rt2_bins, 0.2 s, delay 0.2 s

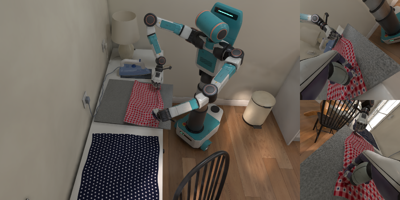R 361 -217 37, 0 0 -100, 84 54 0, 0, tips 22 47 119, 21 61 122, 7 36 87, -9 31 82, -19 33 74. L 609 25 37, 21 -25 -95, 69 72 -3, 0, tips 23 -49 118, 21 -63 123, 7 -36 87, -9 -31 79, -19 -32 72. Camera 1373 752 1309, -48 -51 -71, -74 67 2

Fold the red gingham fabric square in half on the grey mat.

0 129 128 126 128 128 128 255 128 128 128 128 128 128 128 128 128 128 128 128 128 128 128 128 127 126 128 128 128 255 128 128 128 128 128 128 128 128 128 128 128 128 128 128 128
